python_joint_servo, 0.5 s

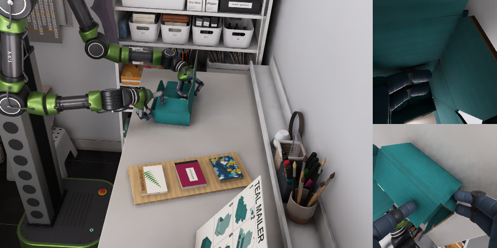R joints -9 -20 113 64 -28 125, 488 -55 65, 48 47 -74, -70 -30 -65, 55, tips 0 -36 134, 12 36 136, -12 36 136. L joints 10 10 74 79 -46 141, 630 124 23, 24 -78 -58, 93 2 36, 19, tips 0 22 131, 12 -13 129, -12 -15 131. Torso joints 747. Base. Camera 608 -1318 923, 0 81 -59, 100 3 5
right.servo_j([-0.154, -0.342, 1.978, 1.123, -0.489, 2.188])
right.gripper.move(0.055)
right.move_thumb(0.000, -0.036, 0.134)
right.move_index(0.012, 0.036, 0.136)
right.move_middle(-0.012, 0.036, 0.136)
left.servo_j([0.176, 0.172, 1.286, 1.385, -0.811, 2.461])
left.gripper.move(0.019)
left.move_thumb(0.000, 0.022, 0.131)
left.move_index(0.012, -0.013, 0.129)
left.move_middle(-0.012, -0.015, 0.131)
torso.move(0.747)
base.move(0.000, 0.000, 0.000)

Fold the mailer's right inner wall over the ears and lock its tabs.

right.servo_j([-0.273, -0.269, 2.005, 0.466, -0.514, 2.681])
right.move_thumb(0.000, -0.037, 0.135)
left.servo_j([0.178, 0.170, 1.264, 1.419, -0.813, 2.414])
left.gripper.move(0.004)
left.move_thumb(0.000, 0.015, 0.129)
left.move_index(0.012, -0.013, 0.130)
